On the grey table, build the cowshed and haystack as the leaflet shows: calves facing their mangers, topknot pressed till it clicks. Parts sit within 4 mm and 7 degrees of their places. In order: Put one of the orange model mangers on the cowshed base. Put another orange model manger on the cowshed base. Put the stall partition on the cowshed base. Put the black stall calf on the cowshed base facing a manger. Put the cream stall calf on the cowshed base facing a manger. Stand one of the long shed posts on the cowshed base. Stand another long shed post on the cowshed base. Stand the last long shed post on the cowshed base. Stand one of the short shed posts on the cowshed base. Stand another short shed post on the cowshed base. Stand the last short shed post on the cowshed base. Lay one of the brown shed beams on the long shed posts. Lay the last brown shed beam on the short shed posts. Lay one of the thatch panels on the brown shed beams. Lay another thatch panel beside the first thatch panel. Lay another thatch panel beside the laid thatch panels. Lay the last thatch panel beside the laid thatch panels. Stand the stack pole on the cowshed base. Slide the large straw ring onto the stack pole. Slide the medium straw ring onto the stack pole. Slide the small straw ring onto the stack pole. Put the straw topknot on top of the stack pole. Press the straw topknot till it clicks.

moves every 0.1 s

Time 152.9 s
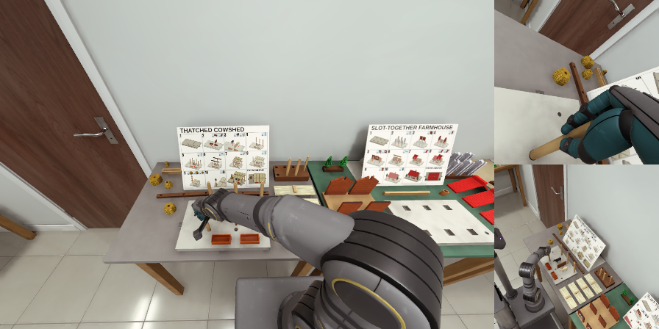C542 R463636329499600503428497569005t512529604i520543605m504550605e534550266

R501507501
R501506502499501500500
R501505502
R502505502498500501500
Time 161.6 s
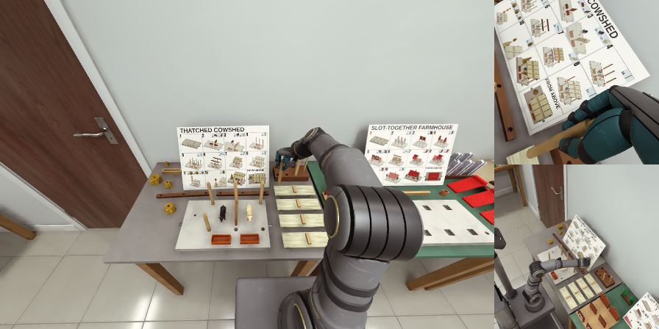C542 R534619373500600501446499584006t513528604i520547606m505546605e540551278

R457494432499478501500
R455494434500477501500
R449493441500474500500
R443492447500472500500
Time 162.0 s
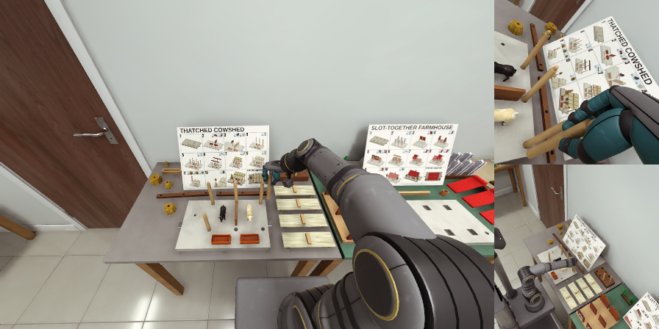C542 R519616352499600502427498568006t513528604i520547606m505546605e542549260

R438491452500469501500
R436493455500468501500
R439502459500470501500
R447515464500474501500
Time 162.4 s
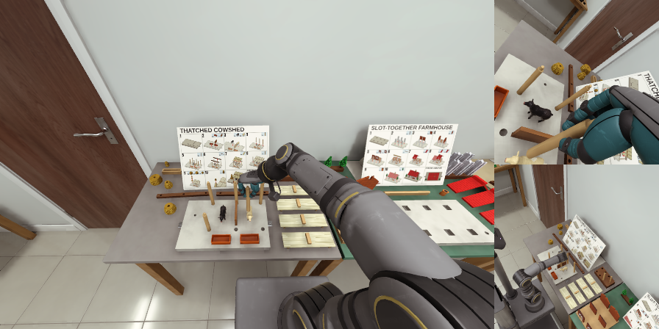C542 R499614337498600502408498539006t513528604i520547606m505546605e543550255

R464535476500482501500
R481551487
R494550496
R500540499
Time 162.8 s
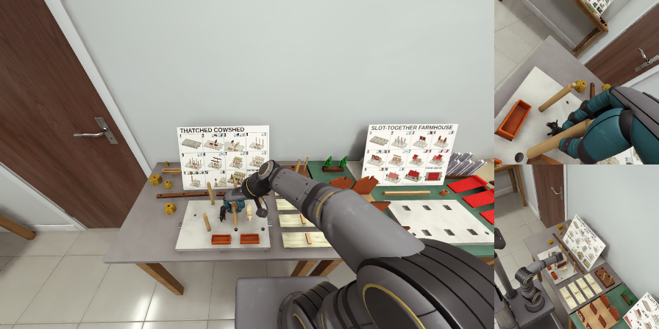C542 R490628331497600502403497524006t513528604i520547606m505546605e541549260

R501523500
hold
hold
R501501501
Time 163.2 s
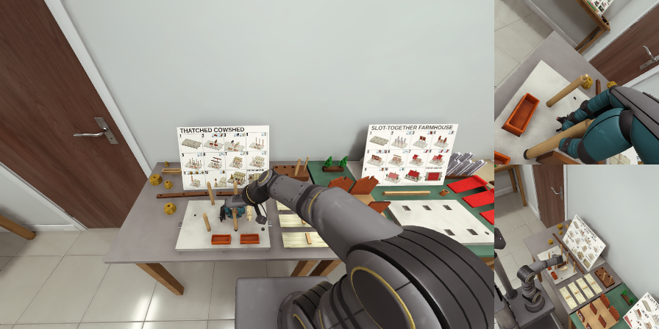C542 R490634330497600502403497524006t513528604i520547606m505546605e540549262

R501500501
hold
R500501501
R500503500
R500505500
R500507500
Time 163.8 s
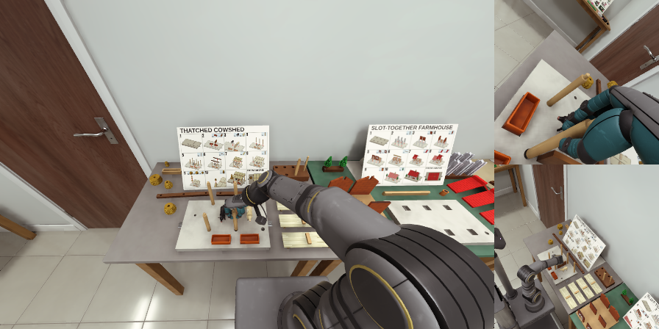C542 R490635330497600502403497524006t513528604i520547606m505546605e540549263

R500507500
R500508500
R501507501
R501507501
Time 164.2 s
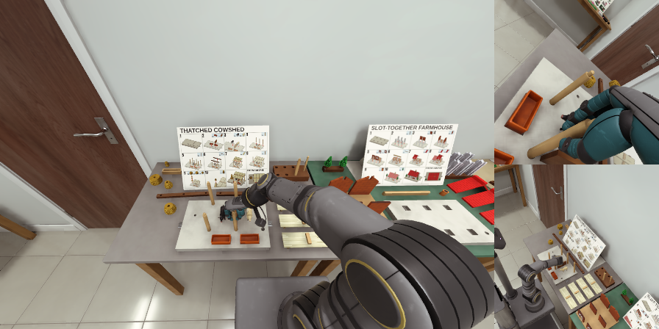C542 R489637330497600502403497524006t513528604i520547606m505546605e539549264

R502507501499500501500
R502507501
R502507501499500502500
R502505501
